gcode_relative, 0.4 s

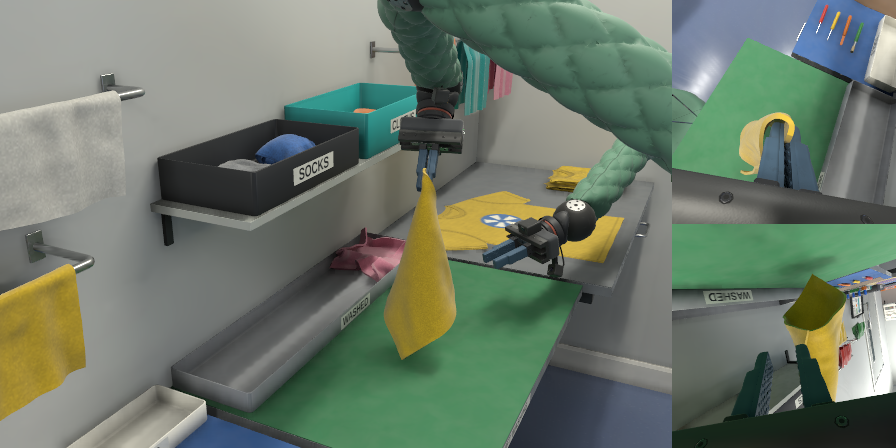R 552 -130 133, 58 78 -24, -81 59 -1, 24. L 636 49 328, -13 63 -77, 98 21 0, 3. Base. Camera 206 1148 684, 46 -82 -34, -88 -48 -1

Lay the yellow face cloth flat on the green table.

T1 G91 G1 X-3.6 Y10.5 Z3.1 A0.7 B0.0 C-3.3 S24.1
T2 G91 G1 X0.8 Y6.4 Z-2.0 A0.1 B0.0 C10.5 S3.4
